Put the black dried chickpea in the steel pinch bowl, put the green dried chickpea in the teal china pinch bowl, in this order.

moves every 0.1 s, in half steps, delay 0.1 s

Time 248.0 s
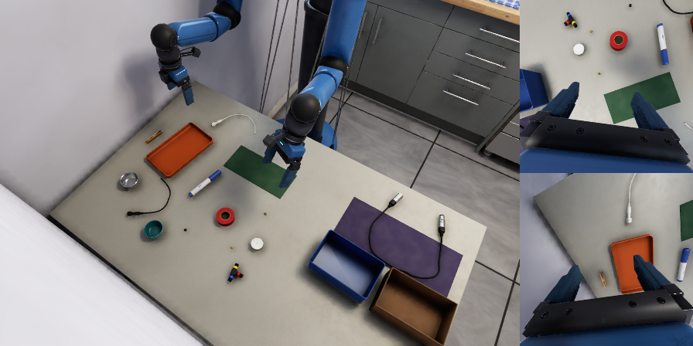C559 R423715464500600500570500428094e463681529 L502714382467590471455512589094e551688468

hold
B501501503
B503503512
B506506525
B510509537
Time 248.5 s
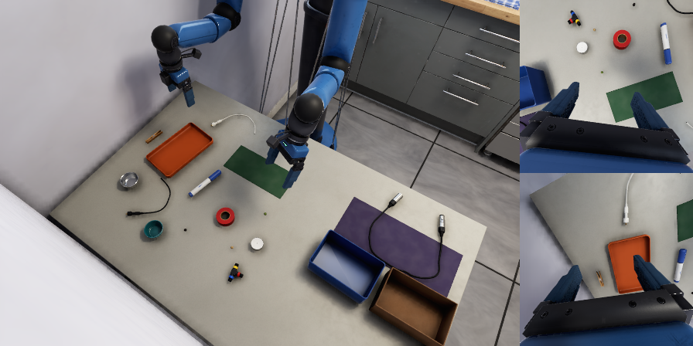C559 R425715459500600500572500431094e463681524 L508713379469590470452512587094e554688467

B513511547
B515514556
B516516564
B517517570
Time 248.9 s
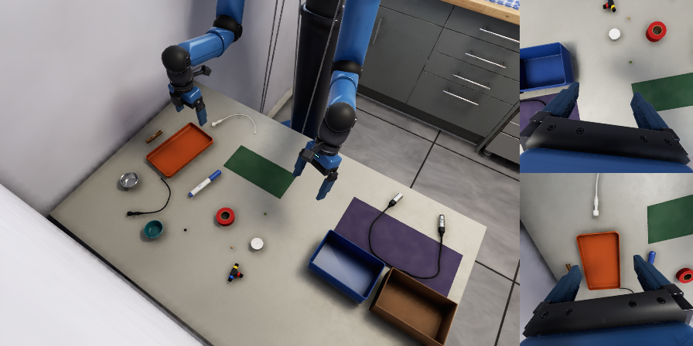C559 R437715436500600500581500442094e465681510 L530714369473590466440512579094e562688463

B518518574
B519519576
B519519575
B518518573
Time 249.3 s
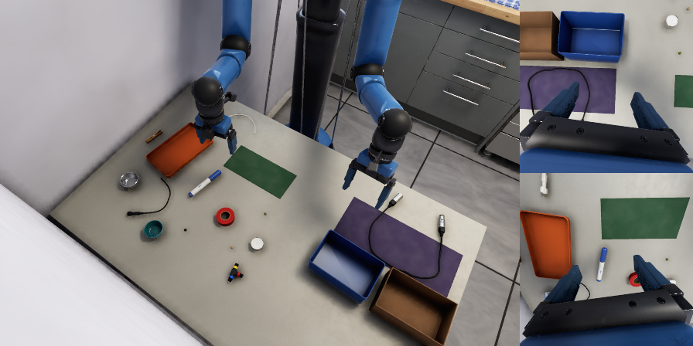C559 R462715406500600500592500462094e473681483 L568714361481590461424512564094e577688460

B517517569
B515515562
B513513554
B511510545
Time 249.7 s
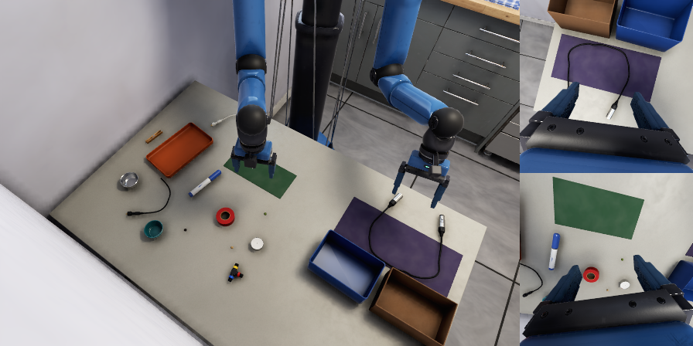C559 R494715381500600500599500483094e488681457 L607714361490590458412512545094e596688460

B509508533
B506505521
B503502510
hold
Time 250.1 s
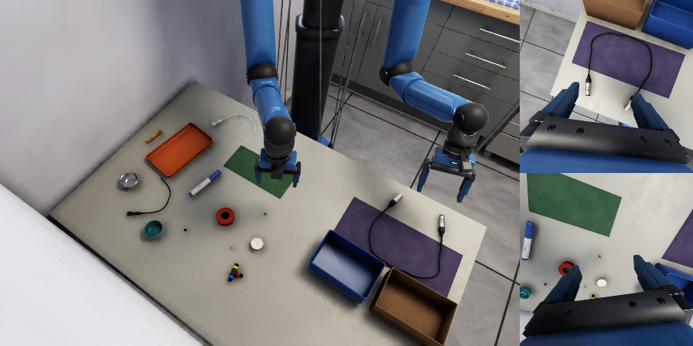C559 R505715375500600500599500490094e494681450 L619714363493590457409512539094e601688461

hold
hold
hold
hold
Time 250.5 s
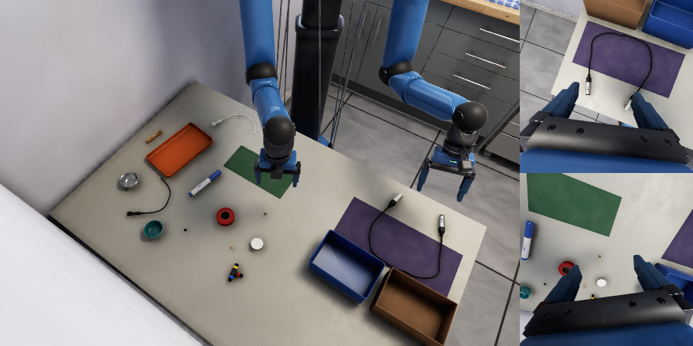C559 R504715376500600500599500490094e494681450 L618713364493590457409512539094e600688461

R495500496500504500460
R487502497500508497460 L500500500
R477502496501516496460
R468504494500522494460
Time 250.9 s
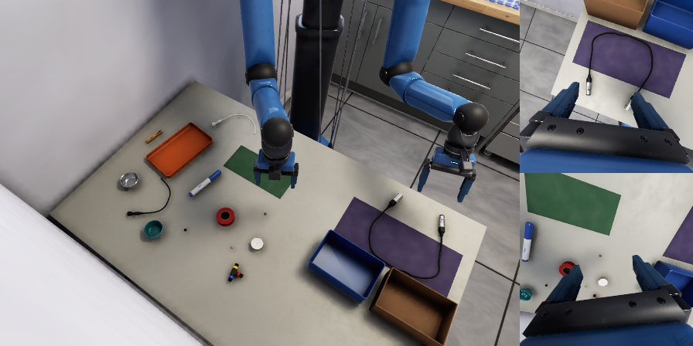C559 R502715375501600500599499485083e493681450 L619714363493590457409512539094e601688461

R464504490500528494460
R464506490500532494467
R465506489499534492500
R467506490499536492500
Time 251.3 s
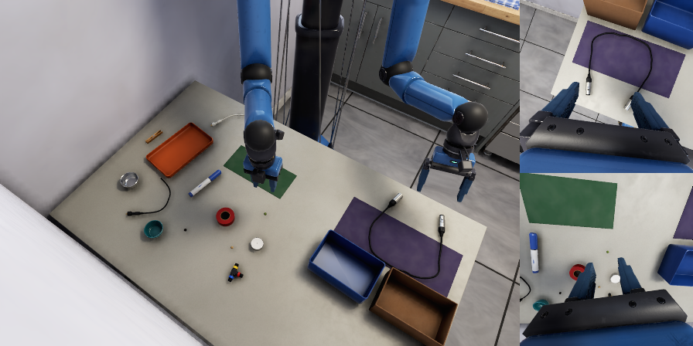C559 R494716373507600499592493461028e489681450 L618714364493590457409512539094e600688461

R468506491499536492500
R470506492499536492500
R471506491498534493500
R474506491498534493500
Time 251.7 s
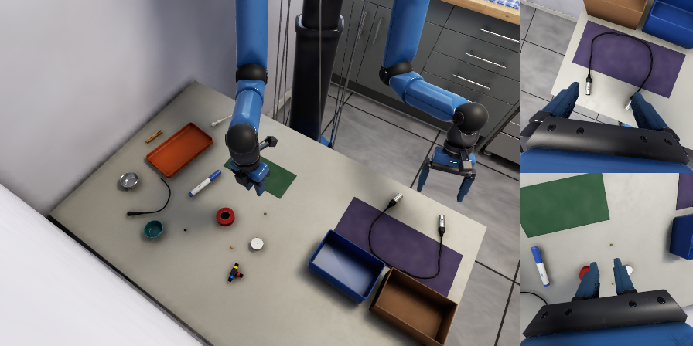C559 R487718370512599496577488438028e485681450 L618714364493590457409512539094e600688461

R474506491499536492500
R474504491499536492500
R474504491499536492500
R474506491499536492500
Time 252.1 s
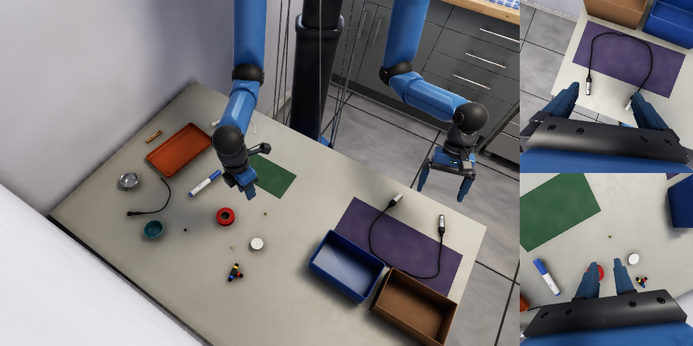C559 R481719368517598491556483419028e483681450 L618714364493590457409512539094e600688461

R474506491499534492500
R474506491501534493500
R477506491499536492500
R477506491498536493500
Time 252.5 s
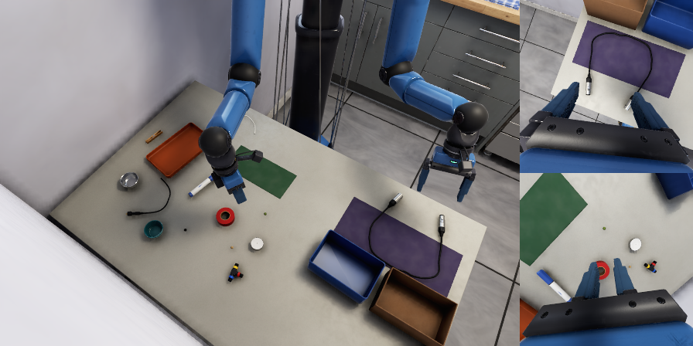C559 R476720366520597486531480407028e480681450 L618714364493590457409512539094e600688461

R475506492498534493500
R475504489499534492500
R475506489499536492500
R474506491499536492500
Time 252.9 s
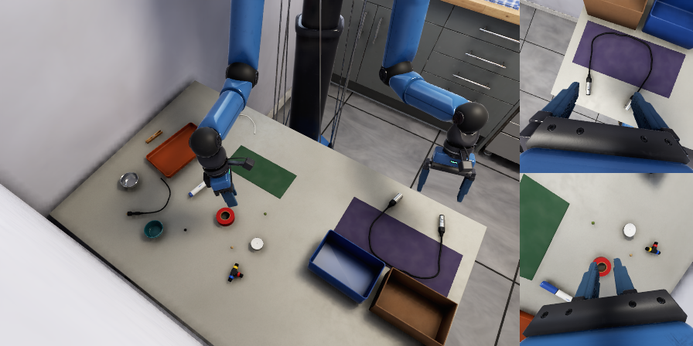C559 R470722364522596480504479402028e478681451 L618714364493590457409512539094e600688461

R475508492499534492500
R474506491501534493500
R474506491500536494500
R475508489498536493500
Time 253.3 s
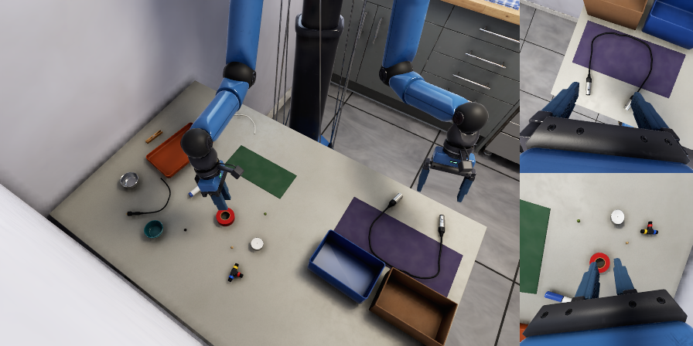C559 R464724362521594474476479405028e476681452 L618714364493590457409512539094e600688461

R474508491499536492500
R474508491499534492500
R474508491498534493500
R472510492498536493500
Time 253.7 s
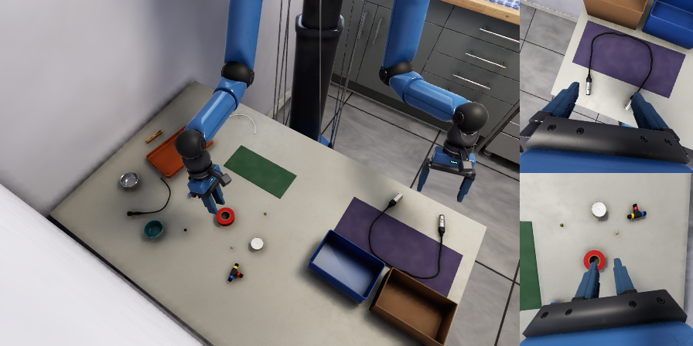C559 R459725360520593469454481413028e475681452 L618714364493590457409512539094e600688461

R471510491499536492500
R471510491499534492500
R471510491499534492500
R471510491499536492500
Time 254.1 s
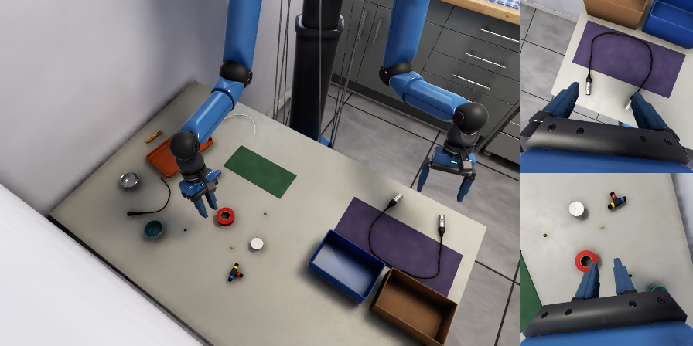C559 R453728358516592464431484429028e474681453 L618714364493590457409512539094e600688461

R470512492498536493500
R470514492500536494500
R470514492501536493500
R467514493499534492500
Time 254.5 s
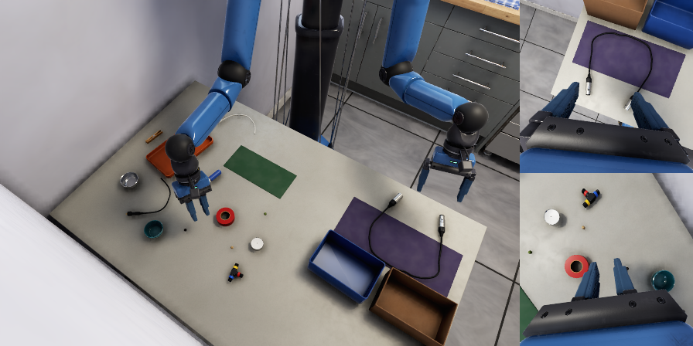C559 R445731356510591460412490454028e472681452 L618714364493590457409512539094e600688461

R465518491499534492500
R465520491499536492500
R464522493498536493500
R465526494500534494500
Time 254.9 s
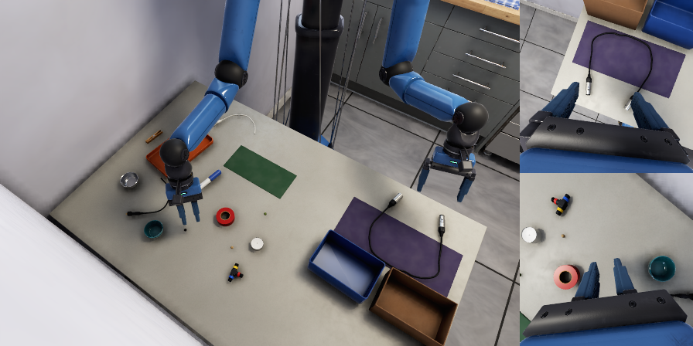C559 R438736354505590457402495479028e470679451 L618714364493590457409512539094e600688461

R471526494500530494500
R474524494500524494500
R480520496500518497500
R487514500500512497500
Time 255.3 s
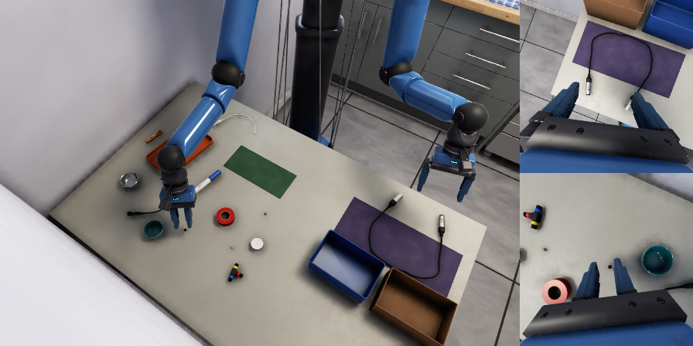C559 R432741353501590456400499497028e468678449 L618714364493590457409512539094e600688461

R496508502
hold
hold
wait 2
R500506497
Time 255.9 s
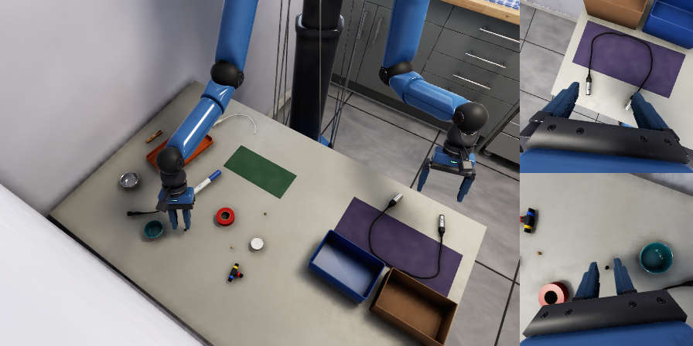C559 R431742353500590456400500500028e468678449 L618714364493590457409512539094e600688461

R501516496
R502526494
R502532494
R501528496
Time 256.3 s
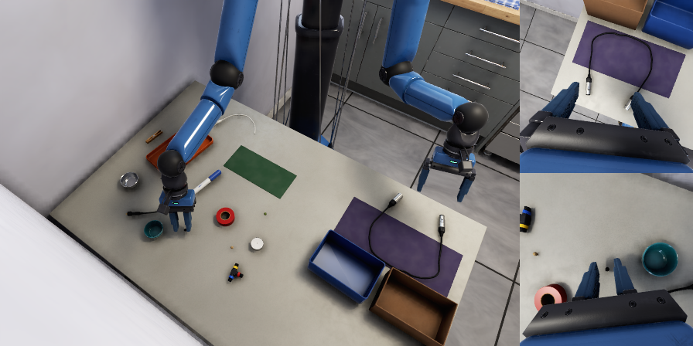C559 R432747352500590456400500500028e467676446 L618714364493590457409512539094e600688461

R501520498
hold
hold
R499498502500500500472
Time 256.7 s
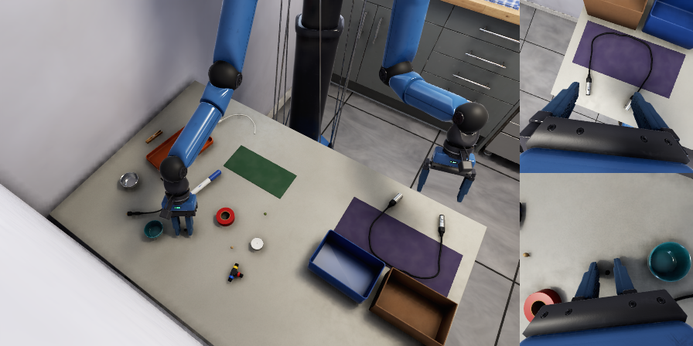C559 R432750351500590456400500500028e467676445 L618714364493590457409512539094e600688461

hold
R500500500
hold
hold
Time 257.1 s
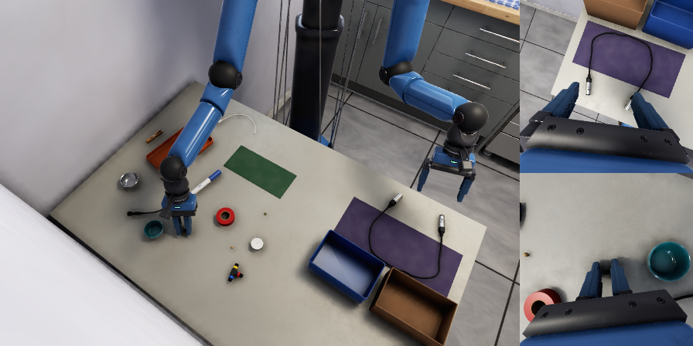C559 R432750351500590456400500500008e467676445 L618714364493590457409512539094e600688461

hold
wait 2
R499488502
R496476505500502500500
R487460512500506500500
